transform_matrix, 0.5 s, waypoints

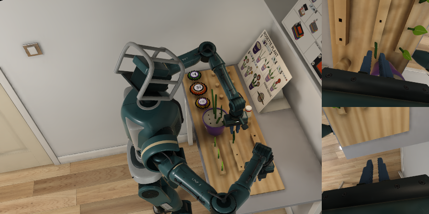R 430 -282 220, 0 0 -100, 100 -1 0, 13. L 431 41 137, 0 -2 -100, -100 1 0, 18. Base. Camera 49 -960 1609, 2 65 -76, 98 -15 -10
right matrix: 0.008 1.000 0.003 0.430 1.000 -0.008 0.000 -0.282 0.000 0.003 -1.000 0.220; gripper: 0.013
left matrix: -0.009 -1.000 -0.005 0.431 -1.000 0.010 -0.016 0.041 0.016 0.005 -1.000 0.137; gripper: 0.018
base: 0.000 0.000 0.000

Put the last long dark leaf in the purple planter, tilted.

left matrix: -0.010 -1.000 -0.002 0.430 -1.000 0.010 -0.017 0.041 0.017 0.002 -1.000 0.126; gripper: 0.000
